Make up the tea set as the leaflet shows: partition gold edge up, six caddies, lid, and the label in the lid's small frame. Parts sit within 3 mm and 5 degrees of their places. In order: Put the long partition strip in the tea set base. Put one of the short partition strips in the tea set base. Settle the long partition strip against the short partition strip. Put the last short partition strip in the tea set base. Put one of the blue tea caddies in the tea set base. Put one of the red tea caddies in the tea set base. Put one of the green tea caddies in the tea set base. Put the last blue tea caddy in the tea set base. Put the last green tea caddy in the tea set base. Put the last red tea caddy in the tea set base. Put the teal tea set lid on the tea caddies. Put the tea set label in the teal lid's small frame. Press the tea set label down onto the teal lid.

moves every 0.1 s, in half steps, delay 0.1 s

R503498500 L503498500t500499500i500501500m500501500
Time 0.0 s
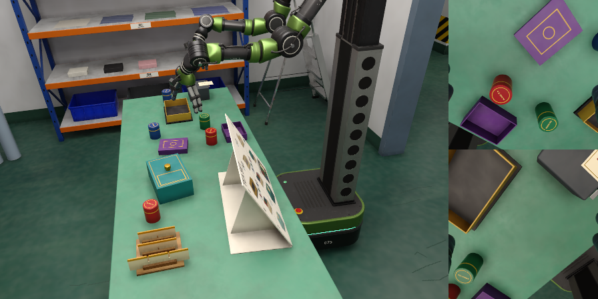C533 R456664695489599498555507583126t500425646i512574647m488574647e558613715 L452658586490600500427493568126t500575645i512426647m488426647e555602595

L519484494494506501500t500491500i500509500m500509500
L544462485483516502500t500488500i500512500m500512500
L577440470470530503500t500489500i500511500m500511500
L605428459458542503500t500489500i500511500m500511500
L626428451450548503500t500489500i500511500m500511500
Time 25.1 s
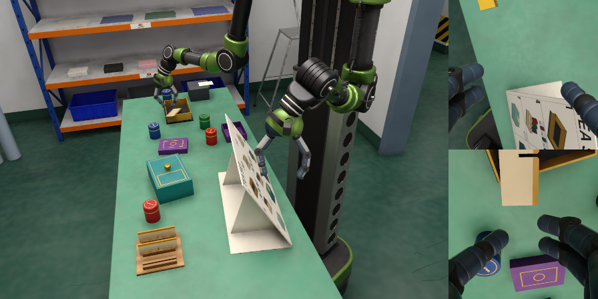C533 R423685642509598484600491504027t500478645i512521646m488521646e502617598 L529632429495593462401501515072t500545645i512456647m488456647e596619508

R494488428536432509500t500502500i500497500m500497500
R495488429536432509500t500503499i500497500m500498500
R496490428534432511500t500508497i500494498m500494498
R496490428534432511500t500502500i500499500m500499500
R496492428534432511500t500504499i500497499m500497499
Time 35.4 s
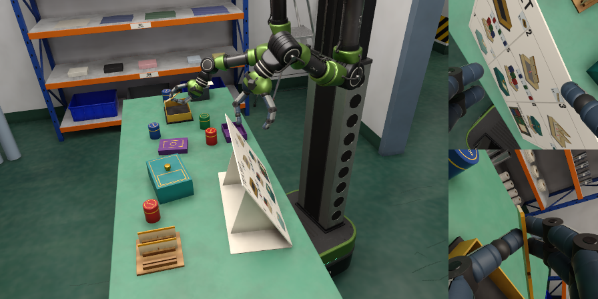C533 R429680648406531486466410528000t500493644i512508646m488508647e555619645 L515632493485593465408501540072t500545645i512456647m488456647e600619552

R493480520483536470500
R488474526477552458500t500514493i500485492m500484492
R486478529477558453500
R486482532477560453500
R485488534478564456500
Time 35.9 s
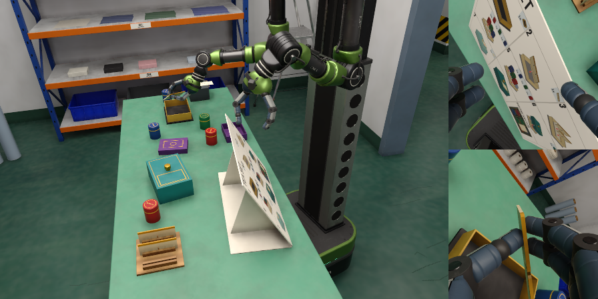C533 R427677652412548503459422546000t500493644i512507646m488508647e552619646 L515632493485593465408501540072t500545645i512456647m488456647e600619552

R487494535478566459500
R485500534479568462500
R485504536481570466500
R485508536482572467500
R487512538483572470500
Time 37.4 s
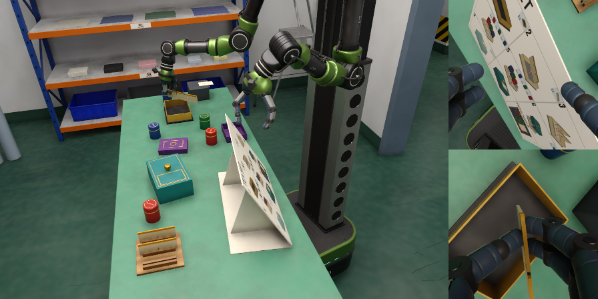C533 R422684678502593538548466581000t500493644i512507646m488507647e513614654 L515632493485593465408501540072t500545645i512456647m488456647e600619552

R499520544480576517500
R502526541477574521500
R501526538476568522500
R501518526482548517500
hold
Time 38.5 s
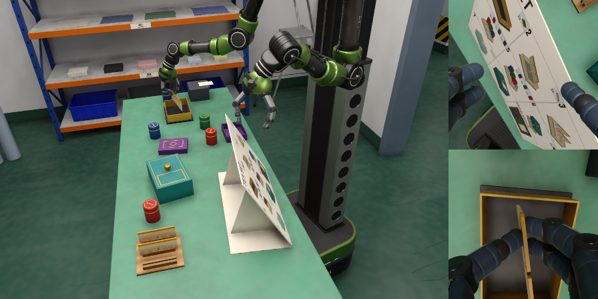C533 R422691688506599514592489539000t500493644i512507646m488507647e514613659 L515632493485593465408501540072t500545645i512456647m488456647e600619552

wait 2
R503504500503502500500
R503510502504502498500
R503516502
R500518503502502497500
R502520501501504498500
R504518501501506498500
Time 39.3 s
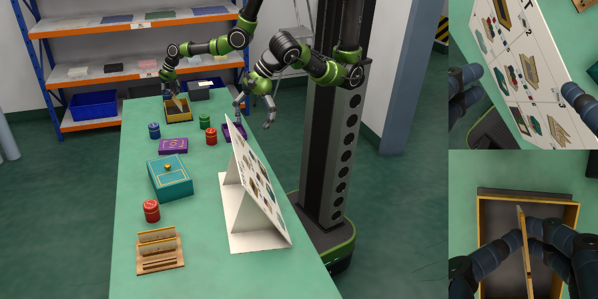C533 R422693688507598516592487538000t500493644i512507646m488507647e513613659 L515632493485593465408501540072t500545645i512456647m488456647e600619552

R510516503500512500500
R512512504502520501500
R516510505502524501500t500512495i500483491
R515510504500526500500
R512514504500520500500
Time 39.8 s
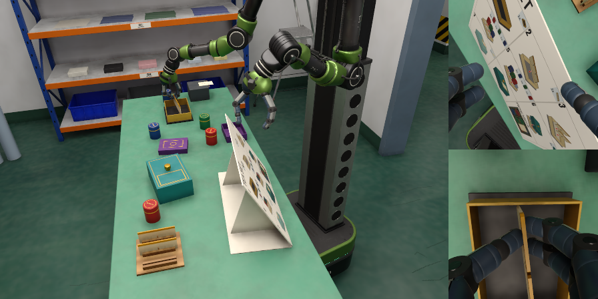C533 R423697689509598516594486530000t500493644i512507646m488507647e513613658 L515632493485593465408501540072t500545645i512456647m488456647e600619552

R508522503500514500500
R506530502
R503532500
R503524500
R503512500
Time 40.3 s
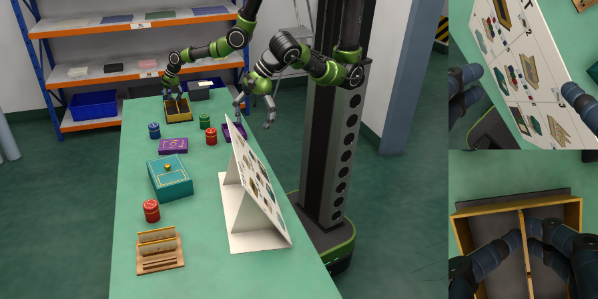C533 R425701690511598515597486519000t500493644i512507646m488507647e512612659 L515632493485593465408501540072t500545645i512456647m488456647e600619552

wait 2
Rt500510496i500488494m500487494
Rt500503499i500496498m500496498
Rt500499500i500501500m500501500
Rt500498500i500502500m500502500
Rt500497500i500503500m500503500
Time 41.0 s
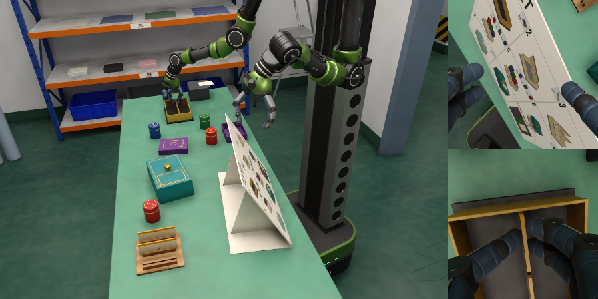C533 R425703690511598515597486519000t500492644i512508646m488508647e511612659 L515632493485593465408501540072t500545645i512456647m488456647e600619552

Rt500496500i500504500m500504500
Rt500490500i500509500m500509499
hold
Rt500494501m500506500
hold
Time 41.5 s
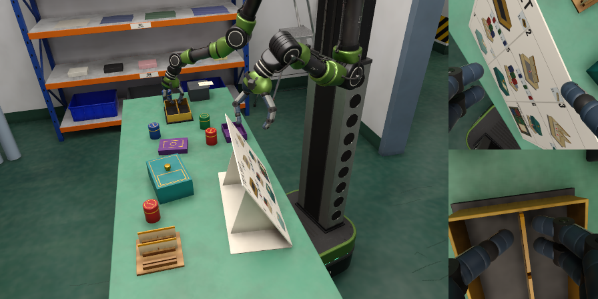C533 R425704690511598515597486519017t500483645i512516646m488516646e511612659 L515632493485593465408501540072t500545645i512456647m488456647e600619552

R503494500
R503468500t500499500
R502440497500498503500
R503420482505492514500
R507418460510484527500
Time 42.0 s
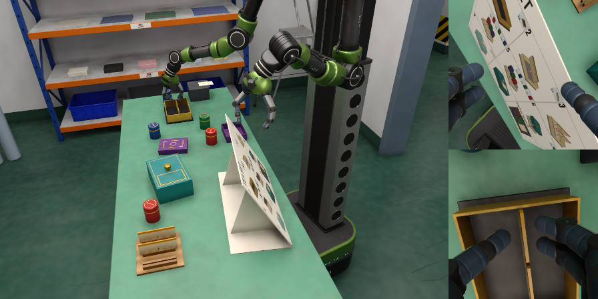C533 R425698689510598515597487520022t500480645i512519646m488519647e513613658 L515632493485593465408501540072t500545645i512456647m488456647e600619552

R508436429515470541500
R508456402517458548500
R508472372515446541500
R506478348513438530500
R504484334511434516500
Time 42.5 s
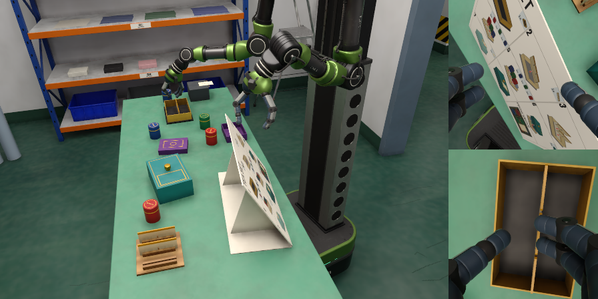C533 R425687672479595523590509544023t500480645i512519646m488519647e533619650 L515632493485593465408501540072t500545645i512456647m488456647e600619552

R501488327508432506500
R499490323507430498500
R499490323506430489500
R499490330507434478500
R500490343507440468500
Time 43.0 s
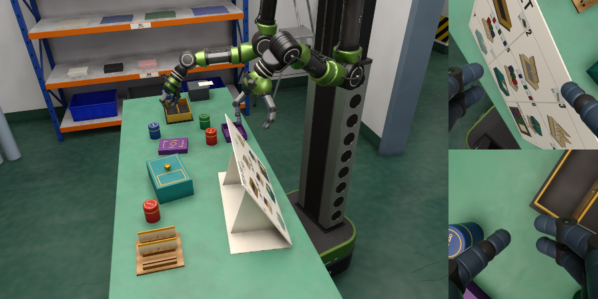C533 R424685637469593517559506580023t500480645i512519646m488519647e538619647 L515632493485593465408501540072t500545645i512456647m488456647e600619552

R498492369507452463500
R499492397506462465500
R500494436505476474500
hold
hold
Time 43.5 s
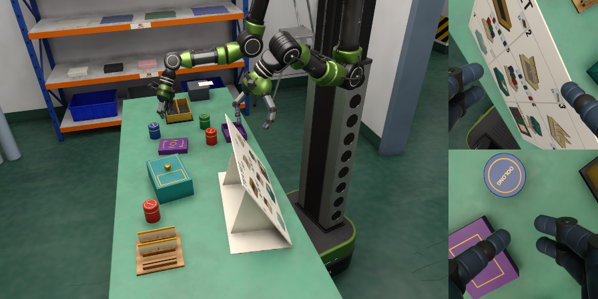C533 R423684614485598514533491594023t500480645i512519646m488519647e522616642 L515632493485593465408501540072t500545645i512456647m488456647e600619552

hold
hold
R500498500
hold
hold
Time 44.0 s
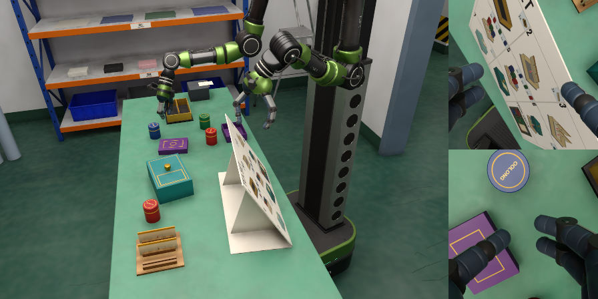C533 R424683614487598514532491594023t500480645i512519646m488519647e520616641 L515632493485593465408501540072t500545645i512456647m488456647e600619552

R498500499
hold
R500500500
R502500501
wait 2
B502502502
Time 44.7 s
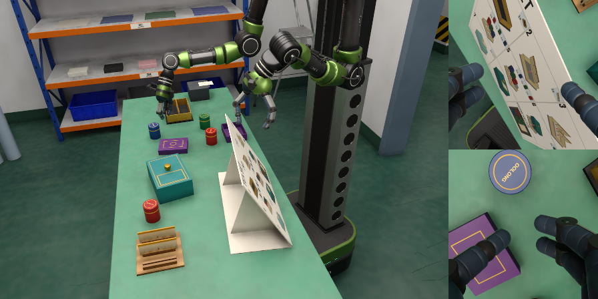C533 R423684613487598514532491594023t500480645i512519646m488519647e520616641 L515632493485593465408501540072t500545645i512456647m488456647e600619552

B508507509
B516514520
B525522531
B533529540
B540535547
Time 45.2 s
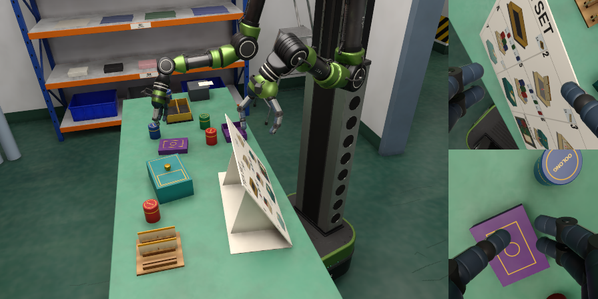C533 R419683594486598512526492596023t500480645i512519646m488519647e515616630 L520631480488592464406501534072t500545645i512456647m488456647e600619545

B544540554
B547544559
B549546561
B550546562
B548545561
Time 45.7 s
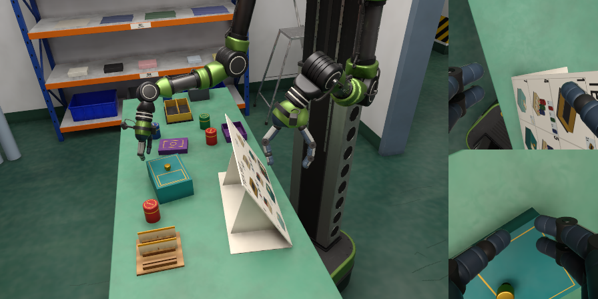C533 R415684526484598510505491599023t500480645i512519646m488519647e502616585 L537632435496593463401501514072t500545645i512456647m488456647e602619519

B546543558
B542539552
B537533545
B530527537
B522520528
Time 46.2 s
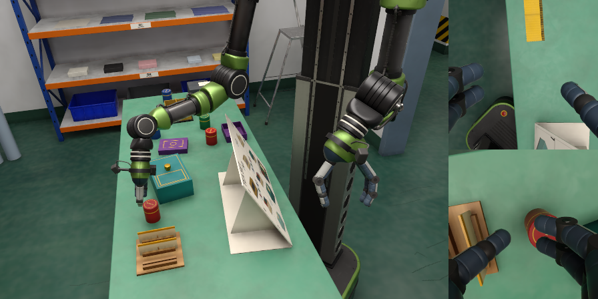C533 R425684465482598507486490599023t500480645i512519646m488519647e499616538 L562632399503593463400501494072t500545645i512456647m488456647e610619494

B514512517
hold
hold
hold
hold
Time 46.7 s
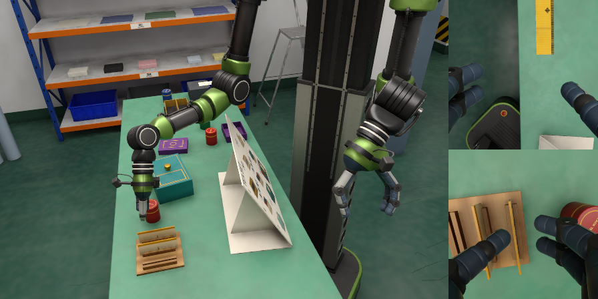C533 R429683453481598506482491598023t500480645i512519646m488519647e500616525 L568632393504593462400501490072t500545645i512456647m488456647e614619487

hold
hold
hold
hold
hold
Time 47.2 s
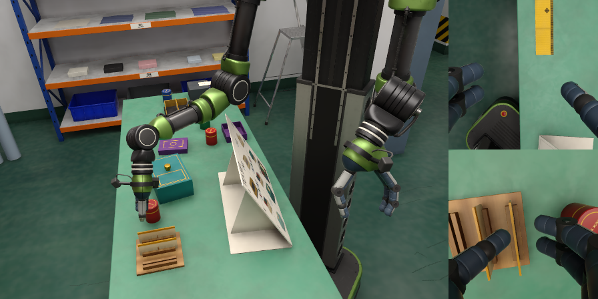C533 R429684453481598506482491598023t500480645i512519646m488519647e499616525 L568632393504593463400501490072t500545645i512456647m488456647e613619487

hold
hold
hold
hold
R506524495
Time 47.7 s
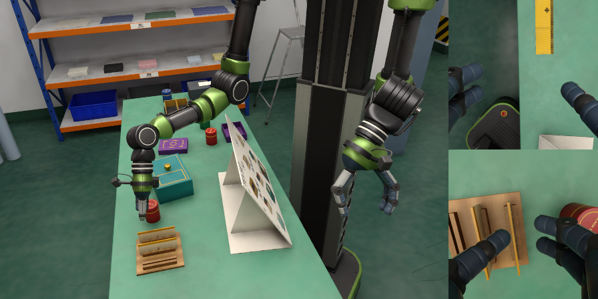C533 R429684453482598506482491598023t500480645i512519646m488519647e500616525 L568632393504593462400501490072t500545645i512456647m488456647e613619487

R510548490500498500500
R512566487502498501500
R511566488
R509560492
R506554495500498500500
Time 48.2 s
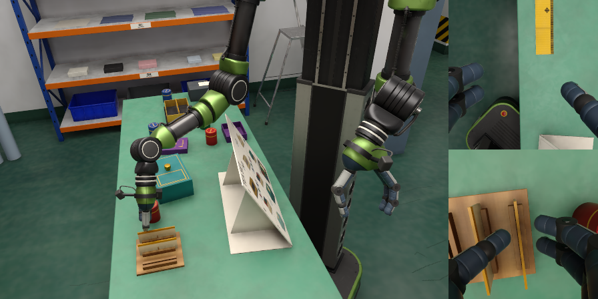C533 R430694451481598507481490598023t500480645i512519646m488519647e498615523 L568632393504593462400501490072t500545645i512456647m488456647e613619487

R504550498
R503544500
R502530501
hold
hold
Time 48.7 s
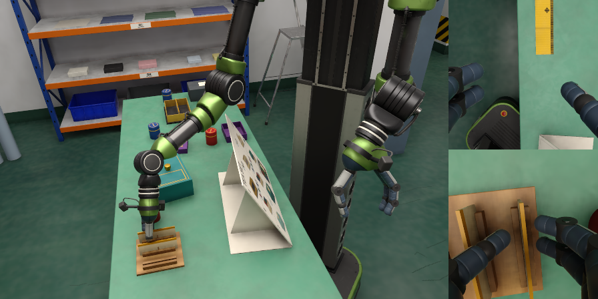C533 R431703450481598507481490598023t500480645i512519646m488519647e495613520 L568632393504593462400501490072t500545645i512456647m488456647e613619487

R500500503
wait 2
Rt500505500i500496500m500495500
hold
Rt500505500i500496500m500495500
Rt500505500i500496500m500495500
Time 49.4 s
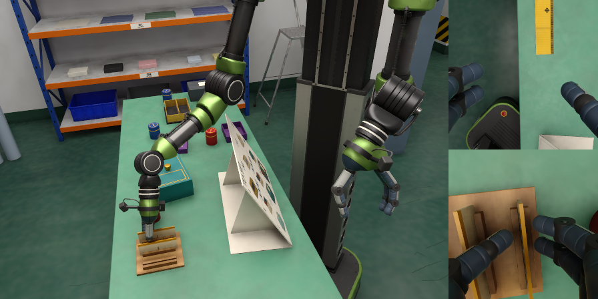C533 R431704451481598506481490598016t500483645i512516646m488516647e495613520 L568632393504593462400501490072t500545645i512456647m488456647e613619487

Rt500505500i500496500m500495500
Rt500505500i500496500m500495500
Rt500505500i500495500m500494500
Rt500505500i500495500m500494500
Rt500505500i500495500
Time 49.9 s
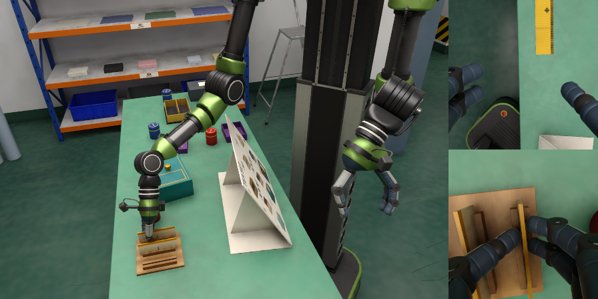C533 R431704451481598506481490598003t500490645i512510646m488509647e495613520 L568632393504593462400501490072t500545645i512456647m488456647e613619487

Rt500499500i500498500m500499499
Rt500506497i500496498m500494497
Rt500512494i500492496m500490495
Rt500516492i500490495m500487494
hold
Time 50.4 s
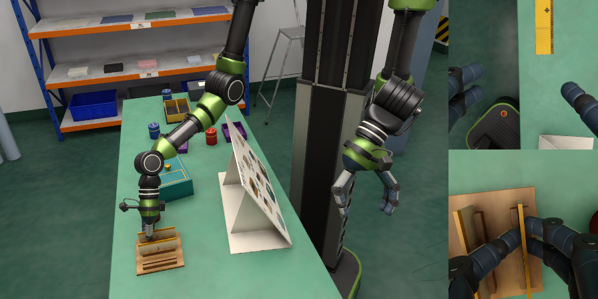C533 R431704451481598506481490598000t500492645i512508646m488507647e495613520 L568632393504593462400501490072t500545645i512456647m488456647e613619487

R502482501
R500452503499500502500i500490495
R499424519496498505500
R494408548490494510500
R488408580486490515500
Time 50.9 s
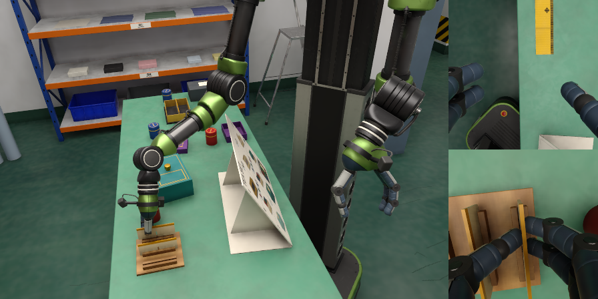C533 R430698451480598506480490598000t500493645i512508646m488507647e498615522 L568632393504593462400501490072t500545645i512456647m488456647e613619487

R484418605486486519500
R481430620489484519500
R476440629495484516500
R474450633502484511500
R473458634505484506500
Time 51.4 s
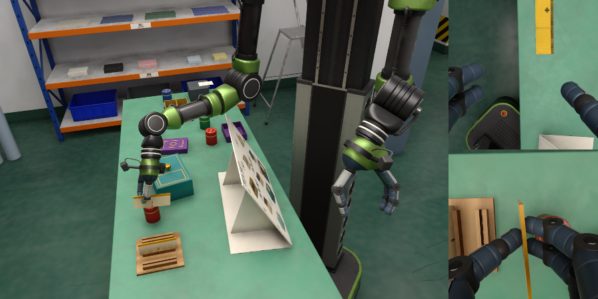C533 R427682471469595495472496596000t500493645i512508646m488507647e511619537 L568632393504593462400501490072t500545645i512456647m488456647e613619487

R472468636508482503500
R472474639510482500500
R472482639512484497500
R472488641513484492500
R472498639511484488500
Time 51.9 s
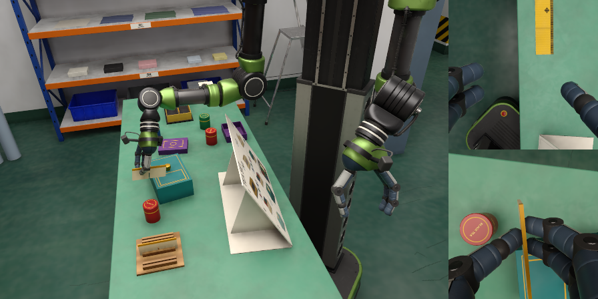C533 R421675498467594495461491592000t500493645i512508646m488507647e515619541 L568632393504593462400501490072t500545645i512456647m488456647e613619487

R472506636511484486500
R474514623509486484500
R478516603508488483500
R487514575505492486500
R492508544
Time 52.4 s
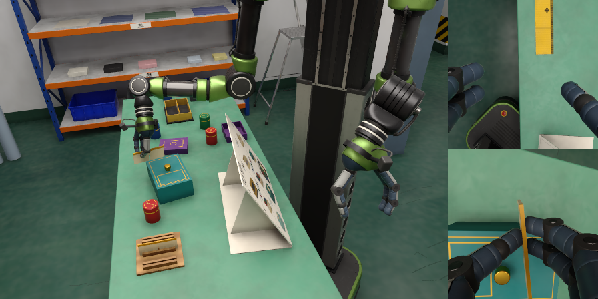C533 R416676524477597498450490586000t500493645i512508646m488507647e507619542 L568632393504593462400501490072t500545645i512456647m488456647e613619487

hold
hold
hold
hold
hold
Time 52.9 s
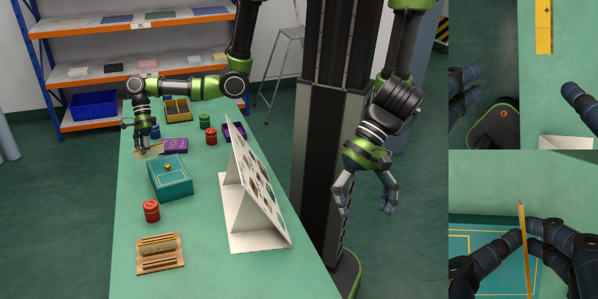C533 R415677530480598499448490585000t500493645i512508646m488507647e503618543 L568632393504593462400501490072t500545645i512456647m488456647e613619487

hold
R503498502
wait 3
B500499499
B497494492
B490485479
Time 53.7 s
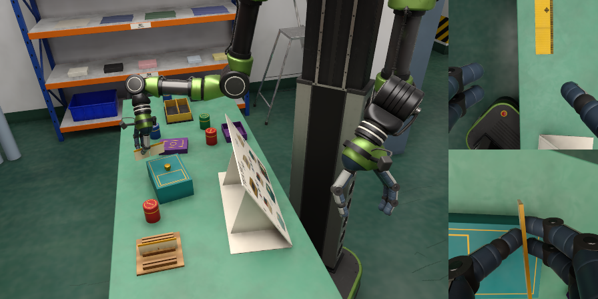C533 R415677530480598499449490585000t500493645i512508646m488507647e503618543 L567632393504593462400501491072t500545645i512456647m488456647e613619487

B483474464
B476464450
B471456439
B467450431
B465448427
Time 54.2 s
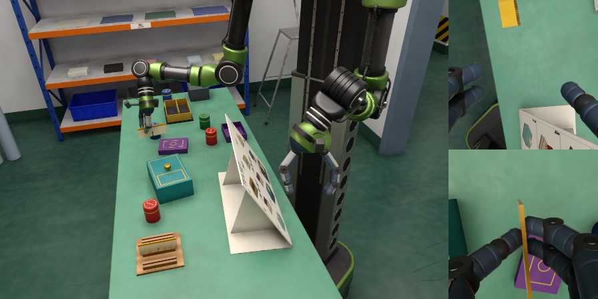C533 R410677577480598503464490593000t500493645i512508646m488507647e500618570 L538632416498593462400501507072t500545645i512456647m488456647e601619499

B464448427
B466451430
B470455436
B475462446
B481471459
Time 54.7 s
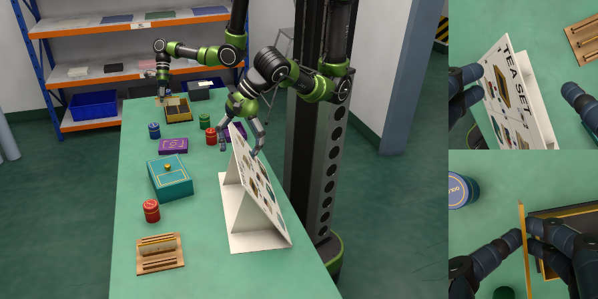C533 R417678641482598507486491599000t500493645i512508646m488507647e503618618 L503632456489592463405501530072t500545645i512456647m488456647e582619523

B488481473
hold
hold
hold
hold
